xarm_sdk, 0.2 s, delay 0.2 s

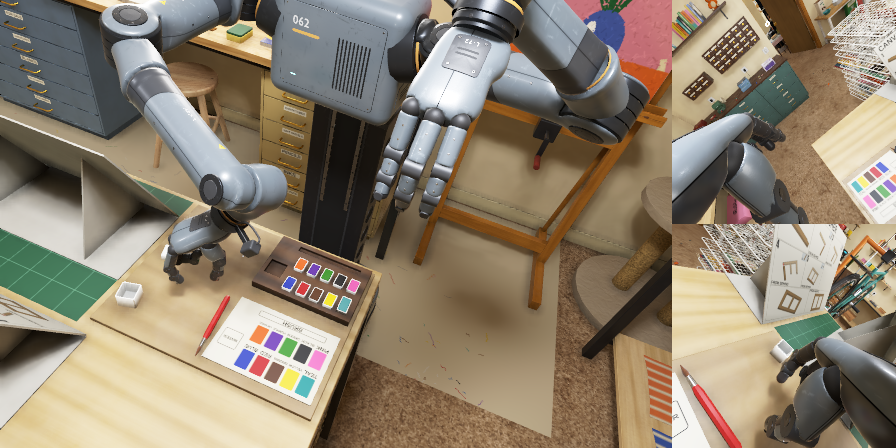R 546 -24 73, -1 1 -100, 47 -88 -1, 26, tips 17 17 123, 26 75 124, 6 44 75, -13 40 67. L 538 279 454, 0 0 -100, -100 0 0, 96, tips 17 13 122, 29 -106 123, 6 -107 125, -18 -107 121. Camera 949 338 742, -68 -21 -70, -42 90 14
right.set_servo_cartesian([545.6, -24.2, 72.7, -179.3, 0.0, 28.1])
right.set_gripper_position(228)
right.move_thumb(16.7, 17.1, 123.4)
right.move_index(26.1, 75.1, 124.5)
right.move_middle(5.6, 43.6, 74.6)
right.move_ring(-13.1, 40.1, 66.9)
left.set_servo_cartesian([538.3, 279.2, 453.9, 180.0, -0.1, -90.0])
left.set_gripper_position(850)
left.move_thumb(16.9, 12.7, 121.9)
left.move_index(29.1, -106.0, 123.5)
left.move_middle(5.6, -106.9, 124.6)
left.move_ring(-18.0, -107.0, 121.0)

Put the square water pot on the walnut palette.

right.set_servo_cartesian([596.7, -103.6, 67.8, -179.5, 0.0, 10.8])
right.set_gripper_position(232)
right.move_thumb(16.8, 16.8, 123.4)
right.move_index(26.0, 75.4, 124.5)
right.move_middle(5.6, 43.6, 74.7)
right.move_ring(-13.1, 40.1, 67.0)
left.set_servo_cartesian([538.2, 279.5, 453.8, 179.9, -0.1, -90.0])
